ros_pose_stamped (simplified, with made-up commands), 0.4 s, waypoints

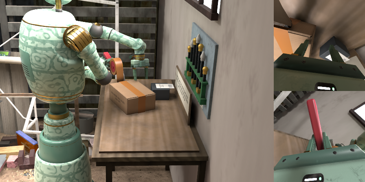R 457 168 997, 96 26 13, -4 -33 94, 22. L 548 -50 929, -4 -21 -98, 100 -10 -2, 70. Base. Camera -629 -1765 1693, 51 77 -38, 84 -55 2
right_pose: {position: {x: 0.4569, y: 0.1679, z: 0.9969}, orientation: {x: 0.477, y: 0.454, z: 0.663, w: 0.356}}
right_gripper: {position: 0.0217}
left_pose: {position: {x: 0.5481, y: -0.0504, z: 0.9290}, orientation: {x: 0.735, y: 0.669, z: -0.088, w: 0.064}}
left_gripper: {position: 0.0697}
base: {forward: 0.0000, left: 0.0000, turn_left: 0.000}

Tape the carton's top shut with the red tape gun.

right_pose: {position: {x: 0.4588, y: 0.1660, z: 0.9774}, orientation: {x: 0.475, y: 0.461, z: 0.658, w: 0.359}}
right_gripper: {position: 0.0000}
left_pose: {position: {x: 0.5485, y: -0.0513, z: 0.9176}, orientation: {x: 0.737, y: 0.667, z: -0.079, w: 0.070}}
left_gripper: {position: 0.0698}
